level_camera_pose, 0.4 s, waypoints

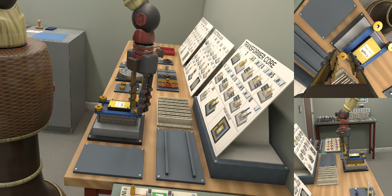R 4 387 806, -1 100 0, -74 -1 67, 32. Base. Camera 498, 4 41 91, 100 -9 0
R501597451499600500426499567032 B500500500

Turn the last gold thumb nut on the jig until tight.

R501598451499600500400499502032
